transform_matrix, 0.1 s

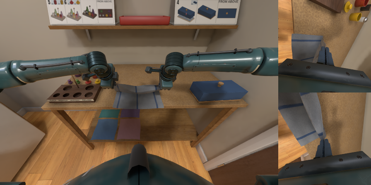R 538 -124 154, 53 0 -85, 85 -1 53, 3. L 542 143 163, 56 0 -83, 83 0 56, 2. Base. Head 0 41. Camera 114 0 471, 75 0 -66, 0 -100 0
right matrix: 0.009 0.848 0.530 0.538 1.000 -0.011 0.000 -0.124 0.006 0.530 -0.848 0.154; gripper: 0.003
left matrix: 0.001 0.826 0.564 0.542 1.000 0.000 -0.002 0.143 -0.002 0.564 -0.826 0.163; gripper: 0.002
base: 0.000 0.000 0.000
head: -0.001 0.721

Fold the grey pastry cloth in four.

right matrix: 0.009 0.782 0.623 0.528 1.000 -0.012 0.000 -0.125 0.007 0.623 -0.782 0.145; gripper: 0.006
left matrix: -0.003 0.762 0.648 0.530 1.000 0.004 0.000 0.144 -0.002 0.648 -0.762 0.152; gripper: 0.000
head: 0.001 0.720
